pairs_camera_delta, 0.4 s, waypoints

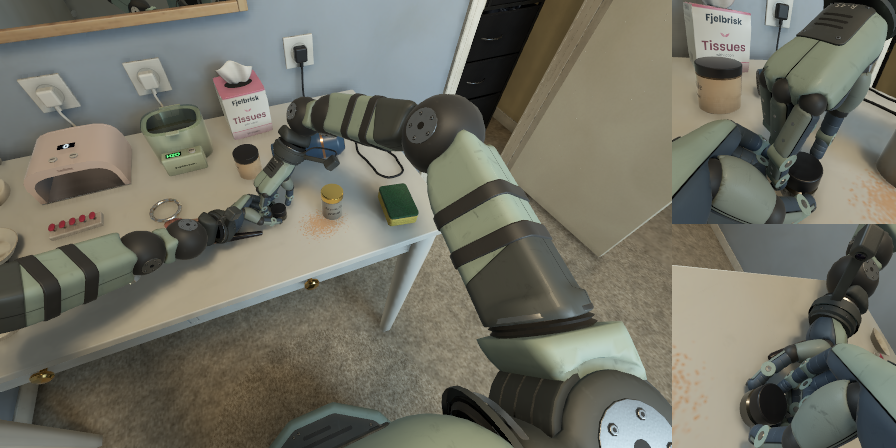R -125 -37 671, 0 61 80, -79 49 -37, 23, tips 12 16 104, 12 65 106, 5 38 53, -8 36 47. L -132 -21 681, 82 19 55, 24 75 -62, 15, tips 13 -22 105, 12 -61 105, 5 -38 52, -9 -36 47. Camera 540, 0 -61 -79

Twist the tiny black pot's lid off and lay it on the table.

R: position x=-1 y=-2 z=-3 rotation rx=-0.2 ry=+16.1 rz=+20.9 grip=+1 thumb thumb_x=+0 thumb_y=+0 thumb_z=+0 index index_x=+0 index_y=+0 index_z=+0 middle middle_x=+0 middle_y=-1 middle_z=+8 ring ring_x=+0 ring_y=-2 ring_z=+8 | L: position x=-1 y=+1 z=+1 rotation rx=+0.0 ry=+0.0 rz=-0.2 grip=-15 thumb thumb_x=-1 thumb_y=-16 thumb_z=-4 index index_x=+2 index_y=+16 index_z=-4 middle middle_x=+0 middle_y=+0 middle_z=+0 ring ring_x=+0 ring_y=+1 ring_z=+0
